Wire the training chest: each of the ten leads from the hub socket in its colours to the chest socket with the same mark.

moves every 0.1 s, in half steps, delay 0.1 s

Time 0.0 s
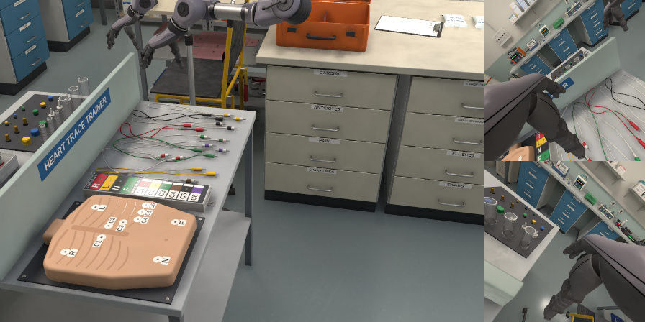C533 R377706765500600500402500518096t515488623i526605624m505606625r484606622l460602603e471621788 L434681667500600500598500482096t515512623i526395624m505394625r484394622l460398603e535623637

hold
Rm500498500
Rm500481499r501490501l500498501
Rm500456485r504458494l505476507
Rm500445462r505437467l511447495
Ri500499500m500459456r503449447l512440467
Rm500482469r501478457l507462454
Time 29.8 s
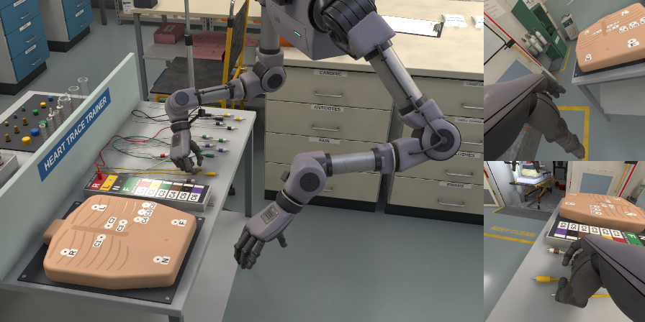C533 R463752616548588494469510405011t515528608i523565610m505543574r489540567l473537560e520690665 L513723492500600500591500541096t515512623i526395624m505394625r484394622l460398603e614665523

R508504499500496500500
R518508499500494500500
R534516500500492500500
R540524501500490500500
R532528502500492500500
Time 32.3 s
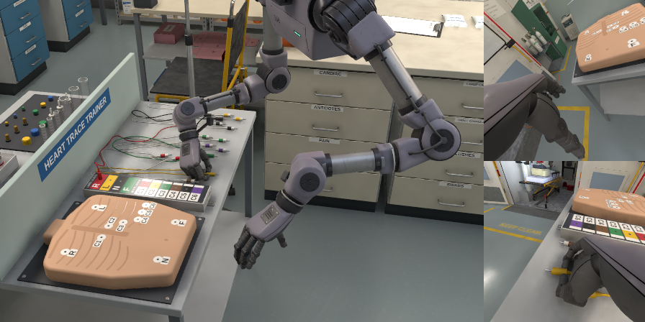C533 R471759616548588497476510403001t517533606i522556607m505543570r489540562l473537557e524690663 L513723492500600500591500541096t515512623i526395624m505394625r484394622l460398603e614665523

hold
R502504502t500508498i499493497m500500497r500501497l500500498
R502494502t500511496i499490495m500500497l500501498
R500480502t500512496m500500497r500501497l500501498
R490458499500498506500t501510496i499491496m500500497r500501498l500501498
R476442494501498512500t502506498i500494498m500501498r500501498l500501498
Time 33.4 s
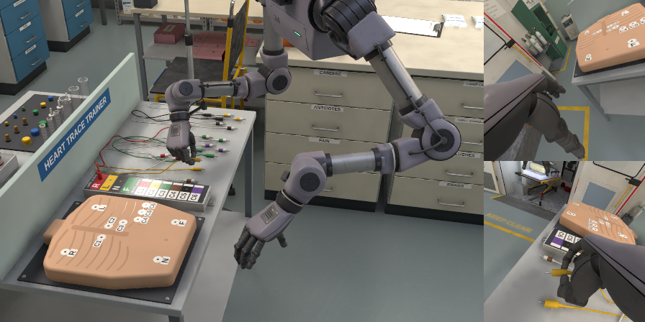C533 R457741613528596497477504403001t515534608i522556609m505545563r488543556l472540551e524690661 L513723492500600500591500541096t515512623i526395624m505394625r484394622l460398603e614665523

R416470477499498540500
R418480479498498538500
R418484479497498540500
R418488479497496540500t502507497i500494497
R418490479499496540500t502509497i500492496
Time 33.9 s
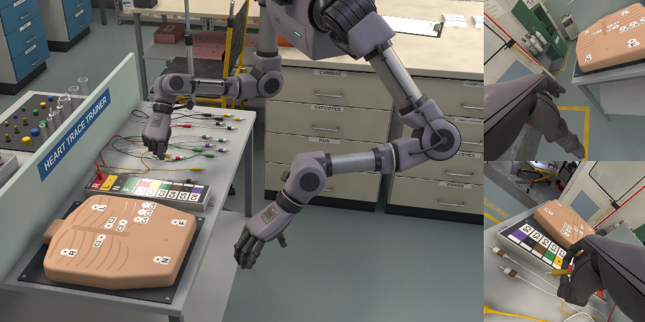C533 R434734607492600496479494402001t515534608i522556609m505545563r488543556l472540551e517690654 L513723492500600500591500541096t515512623i526395624m505394625r484394622l460398603e614665523

R418490479499498540500t502510496i499491495
R420492479499498540500t502511495i499490494
R418494479497498540500t502512494i499489493
R418496479497498540500t503512494
R416502479499498540500t503513494i499488493
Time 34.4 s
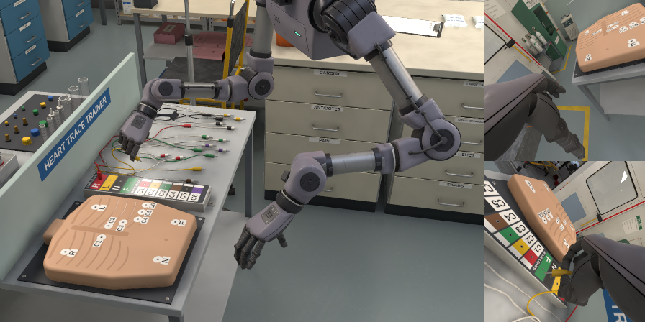C533 R411731602458591494485486402000t514534608i522555609m505545563r488543556l472540551e509689650 L513723492500600500591500541096t515512623i526395624m505394625r484394622l460398603e614665523

R420508479498498538500
R437524484498498530500
R455538491497500522500
R480540495499500512500
R494532498
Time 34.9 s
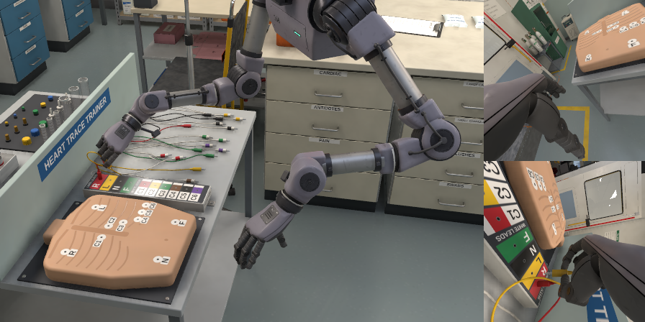C533 R391734597434574492491481402000t513535608i522555609m505545563r488543556l472540551e499688648 L513723492500600500591500541096t515512623i526395624m505394625r484394622l460398603e614665523

R500518500t504512495i499490495
Rt503508497i499493497
R502502500t503506498i500494498
Rt503507497
hold
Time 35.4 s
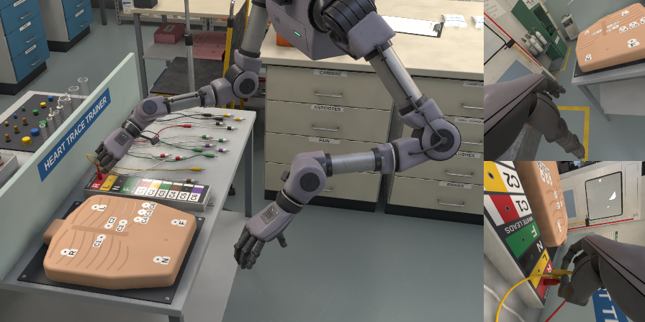C533 R390739597432573491492481402001t514534608i522555610m505545563r488543556l472540551e498687648 L513723492500600500591500541096t515512623i526395624m505394625r484394622l460398603e614665523

hold
hold
R502506500488500499500
R502510502478500497500
R498512502484500497500t502508497i499492496
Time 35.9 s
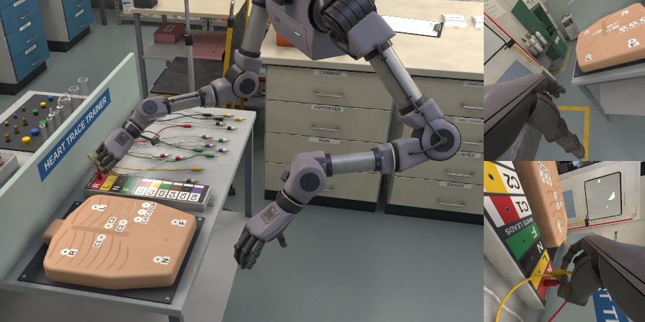C533 R391739597432573489492478403001t514534609i522555610m505545563r488543556l472540551e498687649 L513723492500600500591500541096t515512623i526395624m505394625r484394622l460398603e614665523

R494512498t502507497i499493496
R491510493498500500500
R494508496
R502504500
R510502503
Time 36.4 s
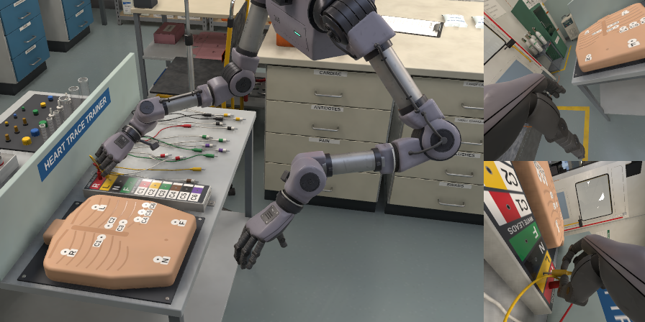C533 R390742596433572484491471405001t514534609i522555610m505545563r488543556l472540551e495687651 L513723492500600500591500541096t515512623i526395624m505394625r484394622l460398603e614665523

R514502503
R514502503
R514502501t503508497
R514504501t503510496i499491495
Rt503511495i499490494
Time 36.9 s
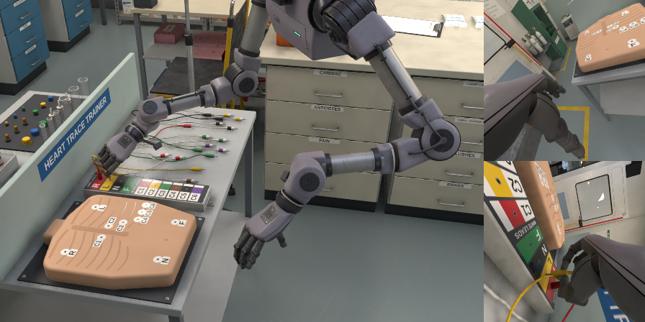C533 R392742597433572484491471405001t514534609i522555610m505545563r488543556l472540551e498688652 L513723492500600500591500541096t515512623i526395624m505394625r484394622l460398603e614665523

R504502500t504513494i499489493
Rt504514493i499488492
Rt505515493i499487492
R502502500t505518490i499484489
R504506500t507526484i498478482m500500501r500500501l500500501
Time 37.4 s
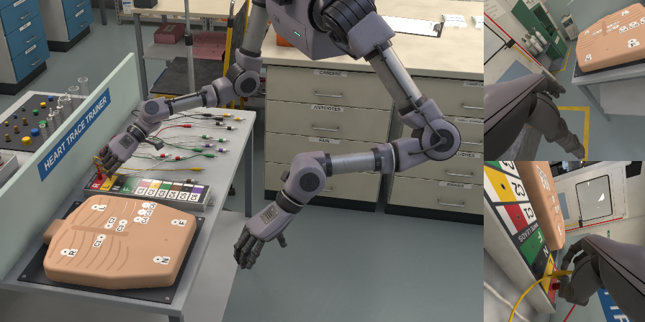C533 R393742597433572484491471405001t513534609i522555610m505545563r488543555l472540551e499688652 L513723492500600500591500541096t515512623i526395624m505394625r484394622l460398603e614665523

R504512502t507528482i498476480
R506518504496500498500
R507524508494500498500i498475480m500500499
R507528512494500498500r500500499l500500499
R505528514494500498500
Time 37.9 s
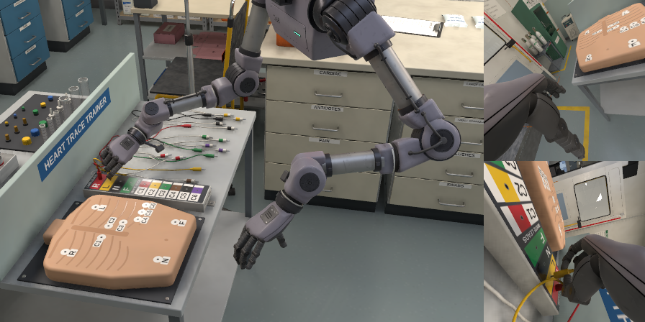C533 R394744597433572482491468406000t509538607i522555610m505545563r488543556l472540552e498688653 L513723492500600500591500541096t515512623i526395624m505394625r484394622l460398603e614665523

R507530512496500498500
R509528511
R511526509
R513526509502498498500
R515526511
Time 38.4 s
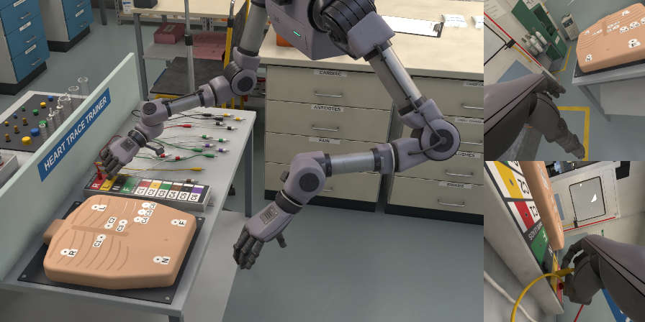C533 R393746597433571479491463407000t508540605i522555610m505545563r488543556l472540551e497688655 L513723491500600500591500541096t515512623i526395624m505394625r484394622l460398603e614665523

R515526513t512522487
hold
R513526513
hold
hold
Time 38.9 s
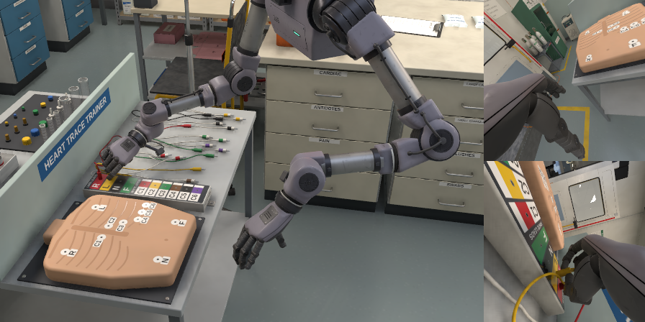C533 R393746597433571478491463408000t508540605i522556610m505545563r488543556l472540551e497688655 L513723491500600500591500541096t515512623i526395624m505394625r484394622l460398603e614665523

hold
R506510506t511521488i498475481
R502502500t510517491i498478485l500501500
R500500500t510513494i499482489m500501499r500501499
R500498500t508511495i499485490
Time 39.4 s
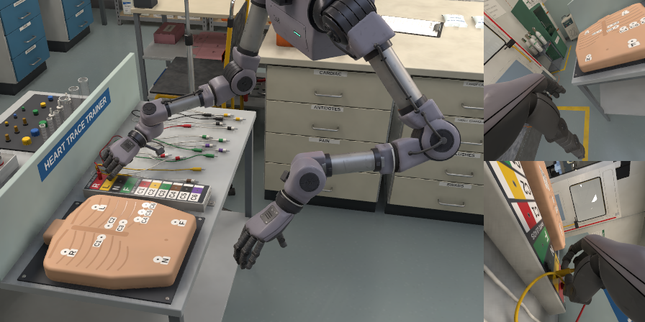C533 R393746597434572478491464407000t508539607i522555610m505545562r488543556l472540550e496688655 L513723492500600500591500541096t515512623i526395624m505394625r484394622l460398603e614665523

Rt507507497i499490493m500500502r500499502l500499501
Rt505498499i500501497m500498507r500497506l501497505
Rt504492502i501508499m500498511r500498506l500499506
Rt504491502i501509500m500499509r500498507l500498507
Rt506492502i501508500m500501508r500499506
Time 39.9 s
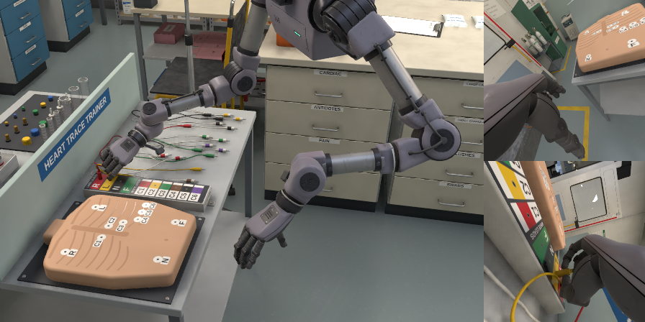C533 R393746597434572479491464407003t512533608i522560609m505543570r489541561l473539556e496687655 L513723492500600500591500541096t515512623i526395624m505394625r484394622l460398603e614665523

Rt503496500i500503500m500501505l500499503
Rt502500499m500501506
R498500498i500499500
R502496498504500500500
R506492498508500501500t500499500
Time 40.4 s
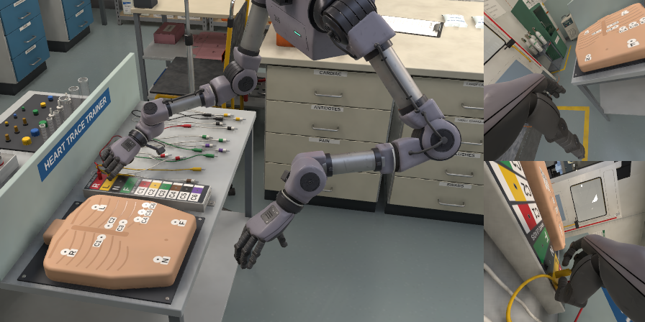C533 R394746597434572479492464407010t516529608i522565609m505543575r489540566l473538560e497688655 L513724492500600500591500541096t515512623i526395624m505394625r484394622l460398603e614665523

R516482497516500503500
R528476504522500501500i500501500m500500498
R538474526522502495500m500500497
R539476552517502487500
R539482576511502479500m500500498
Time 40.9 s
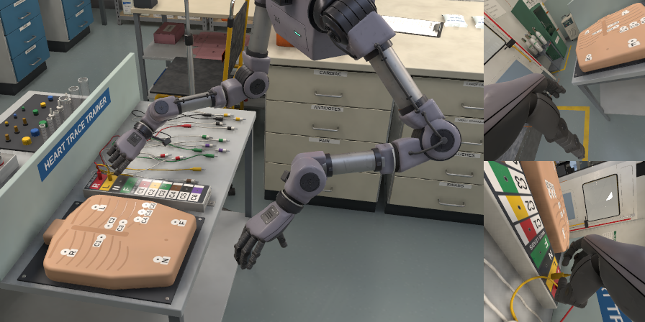C533 R401741601435575490491479403012t516528608i523565609m505544576r489540566l473538560e506689652 L513723492500600500591500541096t515512623i526395624m505394625r484394622l460398603e614665523

R540488592504502474500
R541494600502502470500
R539496600502502470500
R538498598500502470500
R538500598500502470500
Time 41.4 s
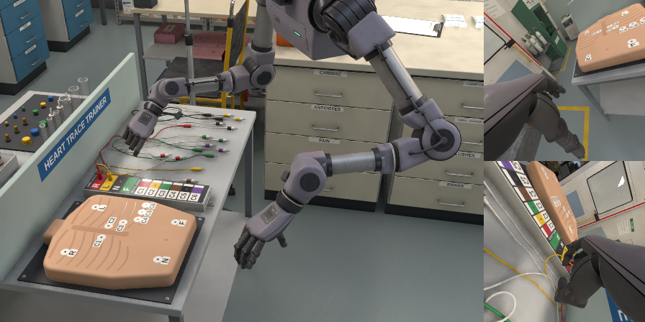C533 R412739625455589494485486402012t516528608i523565609m505544574r489540566l473538560e512689672 L513723492500600500591500541096t515512623i526395624m505394625r484394622l460398603e614664523

R541502600502502468500
R538502598502502470500
R538504596500502470500
R538504598500502470500
R538504598502502470500
